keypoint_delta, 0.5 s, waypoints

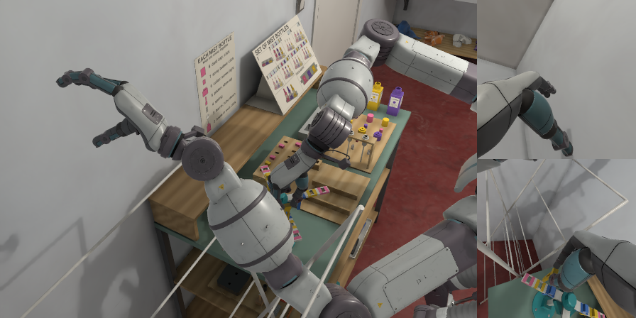R 105 861 800, 1 100 1, -97 1 -24, 6, tips 23 39 153, 24 75 155, 9 56 79. L -319 457 685, -97 18 16, 17 98 -10, 119, tips 21 14 152, 30 -130 154, 6 -130 154. Camera 1158, -2 65 76, 100 4 0

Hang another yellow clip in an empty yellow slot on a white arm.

R512503501495501499508501503t502511497i502489497m500500500 L500500500i500500500m500500500
